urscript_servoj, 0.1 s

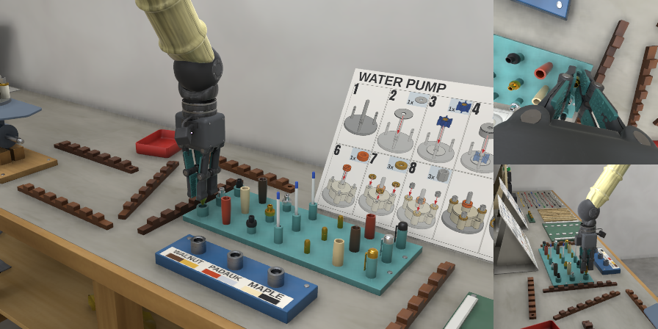R joints 129 -6 12 93 -10 -36 10, 792 -58 72, 0 0 -100, -17 98 0, 10. Torso joints 647. Base. Camera 185 -852 509, 63 69 -37, 74 -67 0
servoj([2.2462, -0.1045, 0.2118, 1.6203, -0.1744, -0.6296, 0.1790])
rq_move(233)
set_torso([0.647])
set_base([0.000, 0.000, 0.0000])

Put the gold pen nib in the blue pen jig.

servoj([2.2839, -0.0849, 0.2085, 1.6658, -0.1778, -0.6253, 0.1691])
rq_move(255)
